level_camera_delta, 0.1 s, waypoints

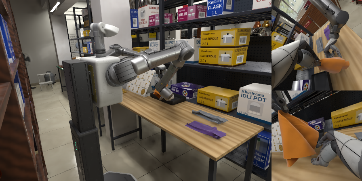R 209 486 1390, -40 57 71, 87 0 49, 28, tips 14 20 134, 17 81 136, 6 47 80, -11 43 71. L 199 318 1423, 15 98 15, -74 0 67, 0, tips 17 -43 136, 18 -58 136, 7 -49 68, -11 -47 61. Base. Camera 597, -2 28 96, 100 6 0

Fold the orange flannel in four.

R500500499500499500499t500500500i500500500m500500500r500501499 L501500500500501500500t501488496i501509497m500501501r500501500 B500500500
